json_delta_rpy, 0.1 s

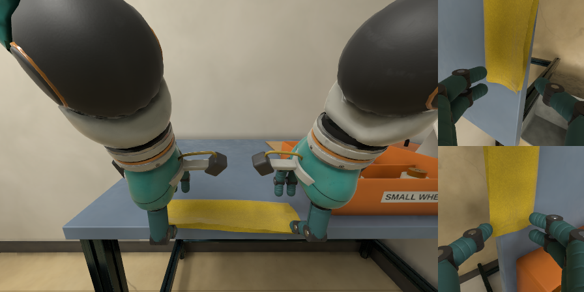R 440 -123 50, 51 0 -86, 86 1 51, 43, tips 0 -31 146, 12 29 147, -12 30 147. L 439 75 51, 52 0 -85, -85 -1 -52, 57, tips 0 38 146, 12 -36 146, -12 -36 146. Base. Head 0 16. Camera 201 0 226, 96 0 -28, 0 -100 0

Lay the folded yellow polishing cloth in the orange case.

{"right": {"position": {"x": -1.5, "y": 0.1, "z": -1.4}, "rotation": {"roll": 0.0, "pitch": -2.2, "yaw": 0.0}, "grip": 0.35}, "left": {"position": {"x": -1.4, "y": 0.0, "z": -1.4}, "rotation": {"roll": 0.0, "pitch": -2.2, "yaw": 0.0}}}
